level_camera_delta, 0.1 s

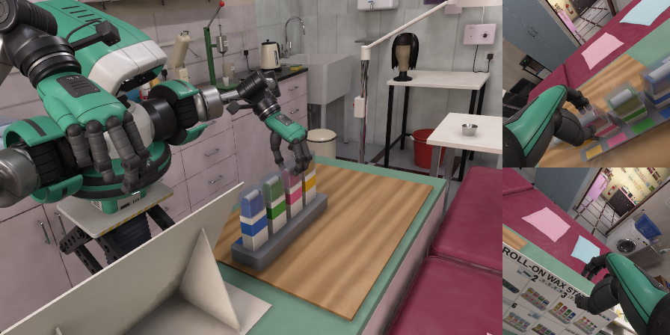R -187 187 429, 1 100 -1, 79 -1 -61, 38, tips 15 20 125, 24 73 125, 6 73 126, -10 41 66, -21 39 59. L 63 377 831, 2 100 -2, -79 2 61, 28, tips 14 -26 124, 23 -69 125, 6 -69 125, -10 -43 56, -22 -41 51. Base. Camera 546, -3 40 91, 100 9 0

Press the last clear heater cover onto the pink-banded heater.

R501501500500500500499t500500500m500500500r500500500l500499501 L500516501501500501485t503472490i499514496m500512496r500500500l501501500 B500500500
